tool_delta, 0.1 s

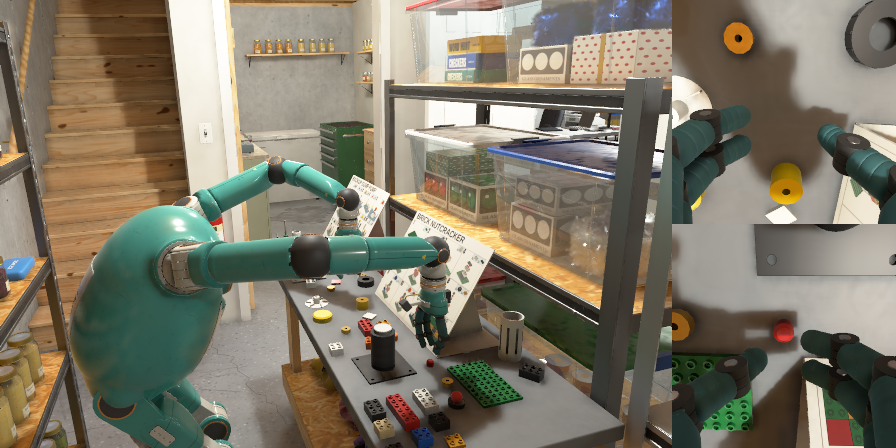R 208 626 1118, 0 100 1, -38 -1 93, 22, tips 0 -20 145, 12 19 146, -12 19 146. L 20 599 1545, -1 100 1, 95 1 30, 45, tips 0 32 146, 12 -30 147, -12 -30 147. Base. Camera 683, -1 27 96, 100 3 0

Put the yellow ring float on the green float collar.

R500500500500500500501t500500500i500500500m500500500 L448506508500500500501t500500500i500500500m500500500 B500500500
